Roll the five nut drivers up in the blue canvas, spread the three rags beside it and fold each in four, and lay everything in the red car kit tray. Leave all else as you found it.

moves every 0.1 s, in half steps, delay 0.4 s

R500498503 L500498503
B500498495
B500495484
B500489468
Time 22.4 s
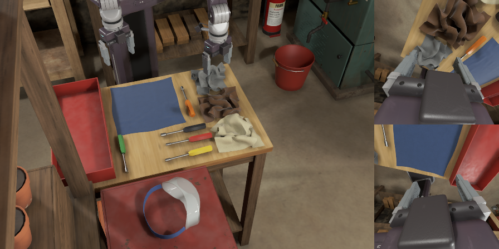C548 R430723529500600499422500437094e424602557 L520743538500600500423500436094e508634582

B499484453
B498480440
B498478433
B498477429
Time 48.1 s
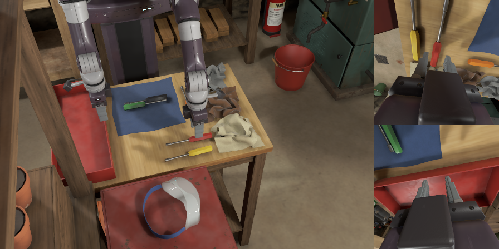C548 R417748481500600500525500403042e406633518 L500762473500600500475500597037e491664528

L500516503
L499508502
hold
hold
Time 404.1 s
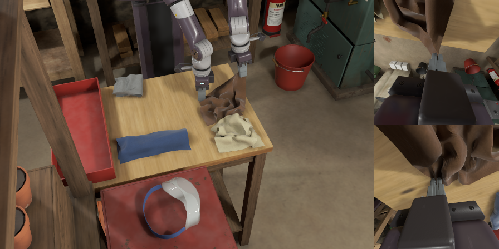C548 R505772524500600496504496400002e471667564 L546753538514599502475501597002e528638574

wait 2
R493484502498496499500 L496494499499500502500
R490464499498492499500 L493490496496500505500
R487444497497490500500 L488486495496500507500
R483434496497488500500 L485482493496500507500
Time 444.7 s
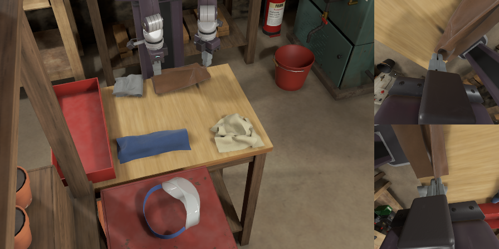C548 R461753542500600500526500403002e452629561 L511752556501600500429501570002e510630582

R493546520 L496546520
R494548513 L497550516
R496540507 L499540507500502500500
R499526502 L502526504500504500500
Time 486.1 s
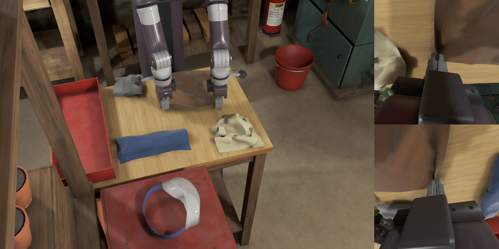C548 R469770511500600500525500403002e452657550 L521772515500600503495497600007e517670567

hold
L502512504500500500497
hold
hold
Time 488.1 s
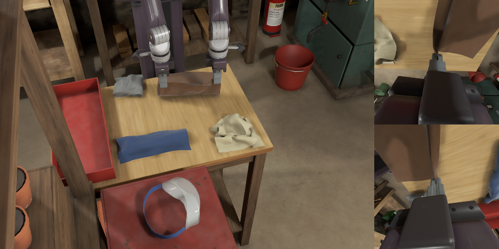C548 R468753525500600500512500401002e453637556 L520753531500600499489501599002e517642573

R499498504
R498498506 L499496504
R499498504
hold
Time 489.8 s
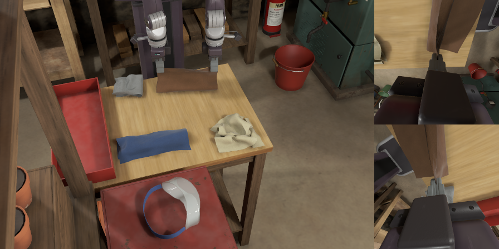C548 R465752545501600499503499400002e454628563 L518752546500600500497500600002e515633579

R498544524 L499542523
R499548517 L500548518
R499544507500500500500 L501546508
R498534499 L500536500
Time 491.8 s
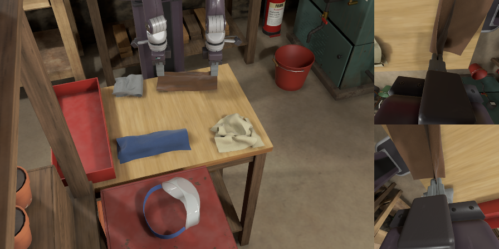C548 R465754540500600500503500400002e454631561 L518754541500600501497499600002e515638577

R498512530 L500514528
R497518537 L499520538
R496524539 L499524538
R497528534 L500528537
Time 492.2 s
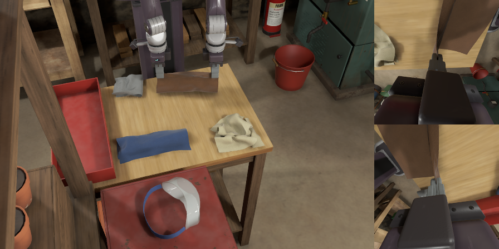C548 R465751534500600500503500400002e452630560 L518751535500600501496499600002e515637575

R497534537 L499534536
R498538540 L499540538
R497544544 L499544544
R497546547 L500548550
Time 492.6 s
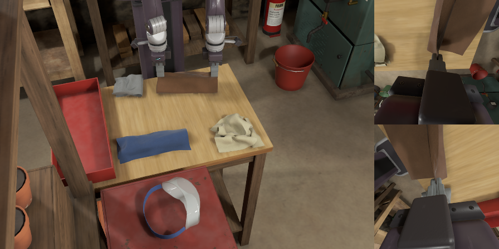C548 R465755541500600500503500400002e454631561 L518755541500600500496500600002e515638576

R496538541 L499538541
R497526529 L498526527
R498514514 L498512514
hold
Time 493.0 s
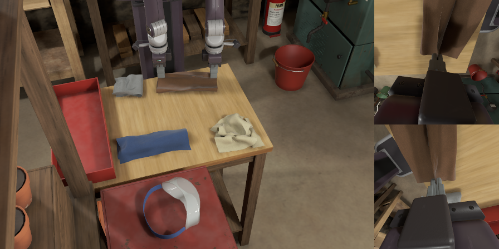C548 R465763549500600500503500400002e457638561 L518764549500600500497500600002e515642576

hold
hold
hold
hold
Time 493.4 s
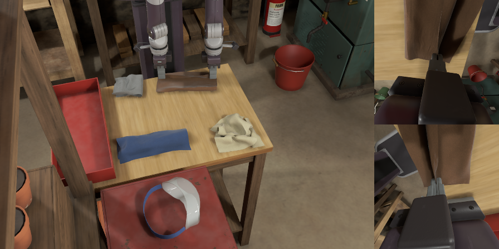C548 R464770555500600500503500400002e460643562 L517770555500600500497500600002e516646576

R498502506 L502502504
R498504509 L502506507
R498506509 L501506508
R498506509 L499506507497500500500
hold
L500500503500500500500
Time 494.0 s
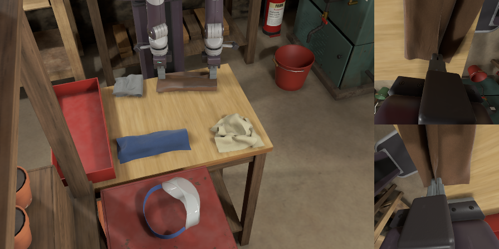C548 R464770555500600500503500400002e460643562 L517770556500600500497500600002e516647576

hold
hold
hold
L500500503
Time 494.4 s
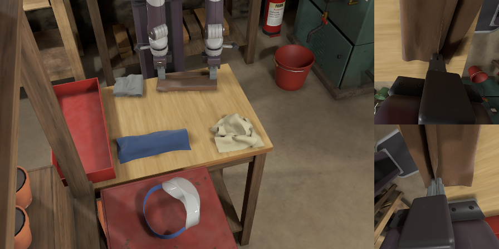C548 R464771556500600500503500400002e461645562 L517772556500600499497501600002e516647576

R499500502
hold
R497500503 L500500503
R496500502502498501500 L498500506
R493500502502496501500 L494500510500496500500
R487500500500494500500 L487500515500492500500
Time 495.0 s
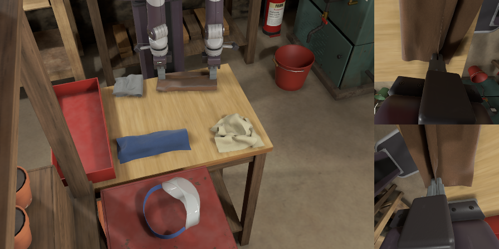C548 R464772556500600500503500400002e461645562 L517772557500600500497500600002e516648576

R484500500500492500500 L483500520498490499500
R483500499500488500500 L478500523498488499500
R481500497500488500500 L477500525500488500500
R481500497500488500500 L478500526503488500500
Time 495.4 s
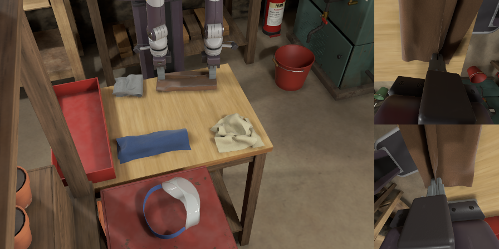C548 R464772556500600500505500400002e461645562 L517772558500600500495500600002e516647576

R483500499500488500500 L479500524500488500500
R483500499499488502500 L478500526500488500500
R480500499499488502500 L478500526500488500500
R483500499500490500500 L479500524500488500500
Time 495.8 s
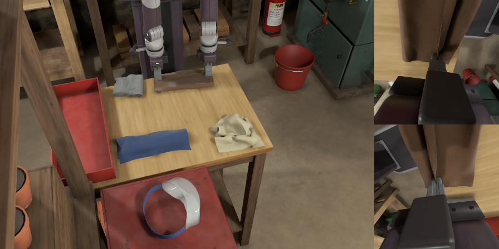C548 R460772556500600501514501401002e458645560 L512772562500600499487501599002e512647577

R486500501500492500500 L482500519500490500500
R492500501 L490500512
R497500500500498500500
hold
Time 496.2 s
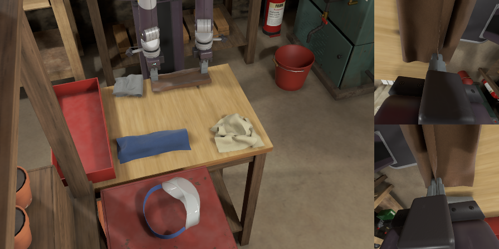C548 R456772555500600500523500403002e455645559 L508772567500600499478501598002e508646578

hold
R499494502500500500510e501502498 L500496503501500498510e501500511
R499490502e500492500 L500494503e499498510
R499488504 L500490503e500492506
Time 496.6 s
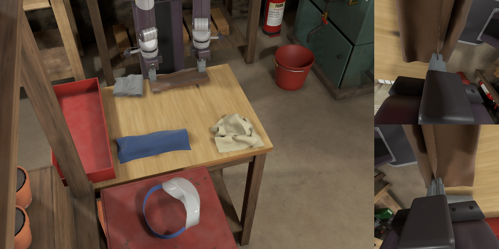C548 R455772555500600500525500403002e453646558 L506772569500600499475501597002e506646579

R499488504497500500505 L499490504501500498505e499494504
R498492509 L496494507e498498506
R497496513500500500505 L495496512500500500505e498498509
R496496517 L496496517e498498509
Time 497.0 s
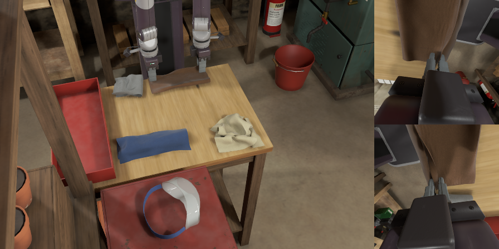C548 R454771555500600500525500403012e453645558 L506771569500600500475500597012e506645580

R495496522 L496498520e498498506
R492498528e502500504 L492498528e493496496
R490498533e505500510 L492498535
R490496533 L492496535
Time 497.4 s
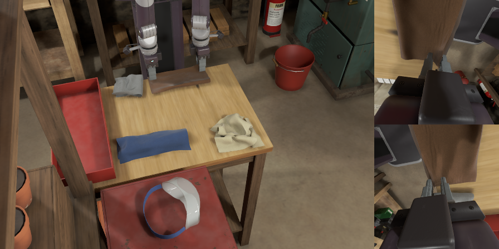C548 R454770557500600500525500403022e454643559 L505770571500600500475500597022e506644582

R491492532500500500504 L493492533500500500505
R495474525 L495474525
R497456516500500500504 L496456515500500500506
R498444509 L498444509
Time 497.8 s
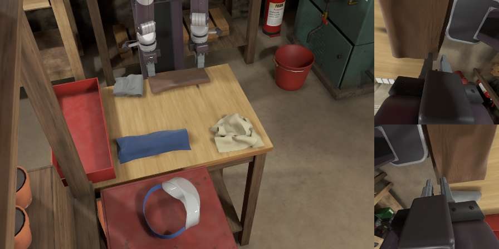C548 R452770563500600500525500403022e454643560 L504770577500600500475500597022e505643583

R498446506 L498446506
R499466504 L499466504
hold
R500498500 L500498500
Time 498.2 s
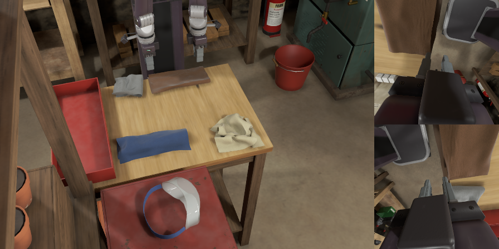C548 R451763567500600500525500403030e454638563 L503763581500600500475500597029e503638586

hold
hold
L500498503
hold
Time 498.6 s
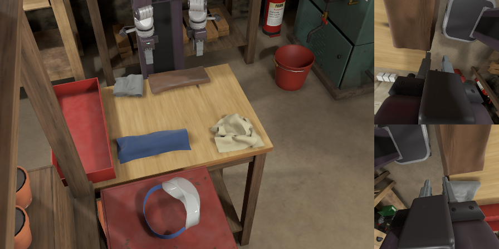C548 R451757568500600500525500403030e453630566 L503757582500600500475500597029e503631589

hold
R500500500
hold
hold
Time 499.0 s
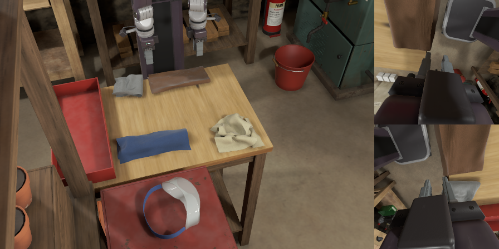C548 R451757568500600500525500403030e453630566 L503757582500600500475500597029e503631589

hold
B498503500
B494513500
B487526501
B480539501
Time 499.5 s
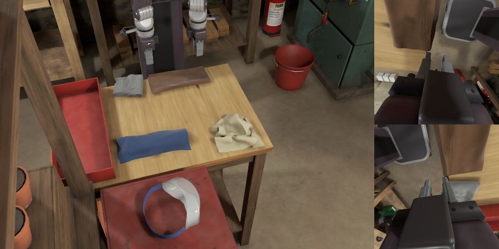C548 R451757567500600500525500403030e453630565 L503757581500600500475500597029e503631589

B476546501
B474551501
B474551501
B477545501
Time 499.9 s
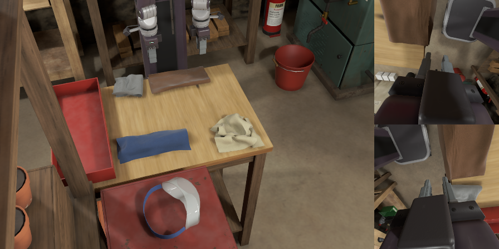C548 R457758572501600500525500403030e458630569 L508757586501600501475499597029e508631593

B481535501
B487523500
B495510500
hold
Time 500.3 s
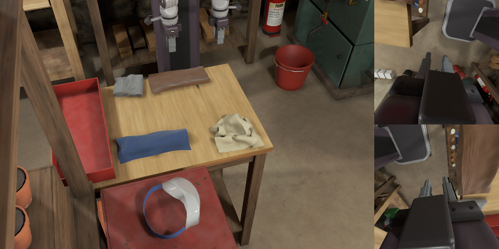C548 R476757589500600500525500403030e475630585 L528757604500600500475500597029e526631609

hold
hold
hold
hold
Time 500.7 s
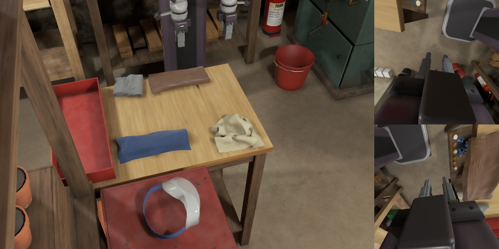C548 R483757596500600499526499403030e484631593 L535757610500600500475500597029e535631617

hold
hold
hold
R498502499491500498504 L492492478500500500503
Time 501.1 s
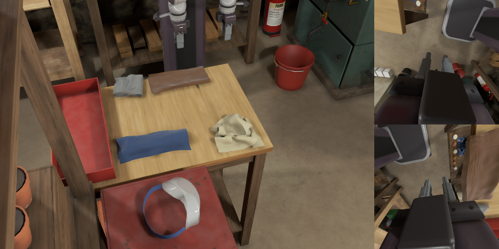C548 R483757595500600500526500403030e484630593 L534757609500600500474500597029e535631616

R498504499481500494510 L483484455
R498506496472500492500 L476480435
R499506492467502493505 L472480421500502500500
R499508492465502492500 L470482417
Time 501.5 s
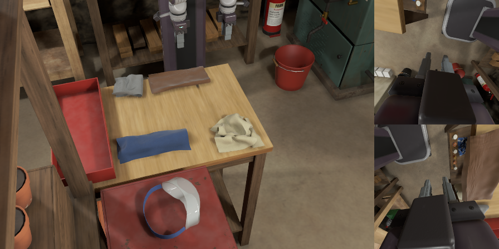C548 R483758595500600499525499403030e484630593 L534757609500600501474499597031e535631616

R501510490467500493500 L472486421
R503510490470500493500 L473492427499500502503
R508512491470500493505 L473498430
R513512490472500492500 L476502435
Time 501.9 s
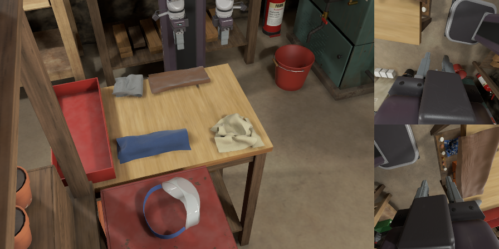C548 R483759593505597478524478406045e487634595 L529753593500600501475499597032e532630614

R513512490475500495500 L478504439500500500500
R510508495484498497500 L487502463
L495500488
R502498501498500499500 L498498499
